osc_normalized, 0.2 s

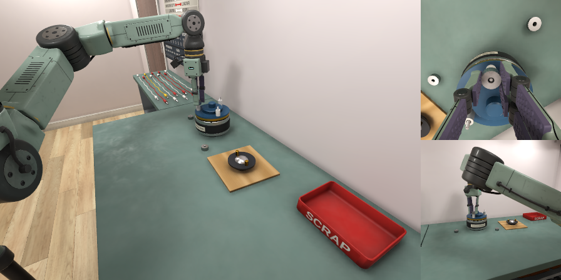R 781 85 128, 0 0 -100, 85 53 0, 23. Base. Camera 319 -465 403, 58 61 -54, 71 -70 -4

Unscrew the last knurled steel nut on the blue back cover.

[-0.007, -0.001, 0.007, 0.001, 0.002, 0.008, 0.70, 0.000, 0.000, 0.000]
